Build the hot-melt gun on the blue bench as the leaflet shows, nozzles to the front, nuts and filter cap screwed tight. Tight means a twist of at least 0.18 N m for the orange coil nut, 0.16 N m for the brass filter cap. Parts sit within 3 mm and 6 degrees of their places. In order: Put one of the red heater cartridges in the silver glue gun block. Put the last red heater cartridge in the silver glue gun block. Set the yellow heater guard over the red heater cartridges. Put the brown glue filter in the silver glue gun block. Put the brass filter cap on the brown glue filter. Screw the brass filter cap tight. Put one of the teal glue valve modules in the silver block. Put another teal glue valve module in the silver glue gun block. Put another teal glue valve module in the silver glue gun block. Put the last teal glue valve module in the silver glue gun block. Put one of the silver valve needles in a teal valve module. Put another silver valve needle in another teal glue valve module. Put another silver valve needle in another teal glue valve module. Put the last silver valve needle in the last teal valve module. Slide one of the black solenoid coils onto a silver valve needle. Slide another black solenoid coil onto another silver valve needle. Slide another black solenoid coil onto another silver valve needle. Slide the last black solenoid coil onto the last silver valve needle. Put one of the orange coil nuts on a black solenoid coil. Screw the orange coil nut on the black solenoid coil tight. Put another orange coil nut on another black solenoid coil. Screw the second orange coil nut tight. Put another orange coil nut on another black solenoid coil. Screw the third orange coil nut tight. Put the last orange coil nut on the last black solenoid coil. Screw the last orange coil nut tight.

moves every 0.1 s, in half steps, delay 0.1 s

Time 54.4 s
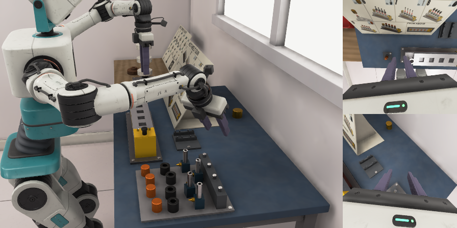C525 R538629490536582545578500438056e450575420 L473613593500600500532500405026e425557649

R500500504 L500500504 B500500549
R501500506 B500500556
B500500553
B500500543
B500500527
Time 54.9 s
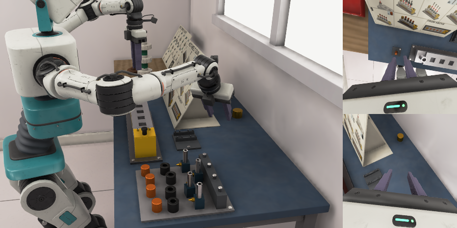C525 R544629519527582551588500453056e470575435 L462613609500600500548500412026e405557656

R499500496
L501500496
hold
hold
R500500500
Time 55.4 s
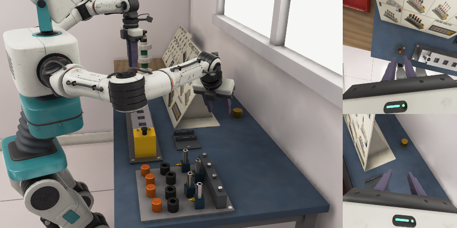C525 R545629526525582552590500457056e475575439 L459613612500600500552500414026e400557657

hold
hold
hold
L500514500
L499532497500498500500
L499558497500496500500
